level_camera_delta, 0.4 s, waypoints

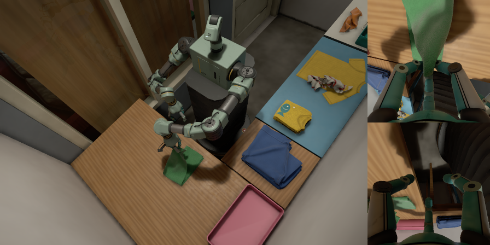R -242 1344 738, 18 96 -19, 96 -13 24, 67, tips 0 -42 147, 36 21 147, -36 21 147. L -244 1272 481, 20 96 -19, -96 23 14, 3, tips 0 11 147, 5 -9 142, -7 -3 147. Base. Camera 2204, -14 88 45, 99 16 0

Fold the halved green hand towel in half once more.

R500500500500500500501t500500500i500500500m500500500 L501501501501499499526t500472481i478519480m533518469 B500500500
